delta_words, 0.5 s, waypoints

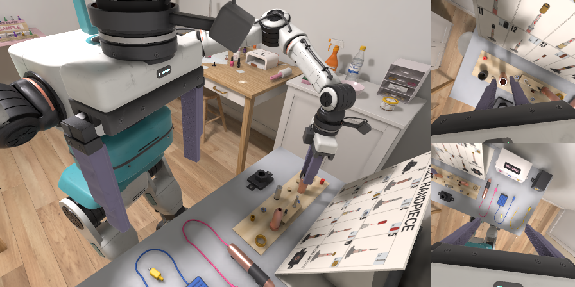R -63 232 219, 0 100 0, -52 0 -85, 128. L 297 509 519, 0 100 0, -19 0 -98, 37. Base. Camera 588, 2 61 79, 100 -4 0

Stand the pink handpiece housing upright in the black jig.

R right 0 L down 26 cw 1 B500500500
